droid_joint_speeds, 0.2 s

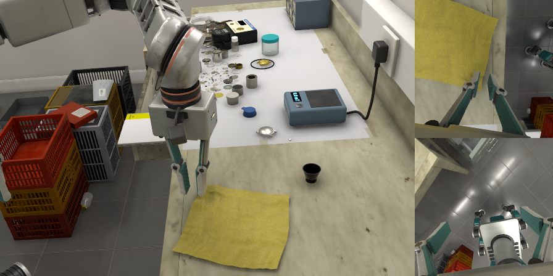R joints 128 3 -93 89 -101 108 -129, 492 58 194, 0 0 -100, 0 -100 0, 144. L joints 116 64 -105 103 126 -103 2, 568 422 49, -1 0 -100, -93 -38 0, 20. Torso joints 178. Camera 1000 -33 559, -54 64 -55, 80 60 -8

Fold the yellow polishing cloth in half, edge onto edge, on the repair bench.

[-0.03, 0.00, -0.01, -0.01, 0.00, -0.01, 0.00, 0.00, 0.02, -0.28, -0.11, -0.14, 0.01, 0.12, -0.02, 0.83, 0.006]
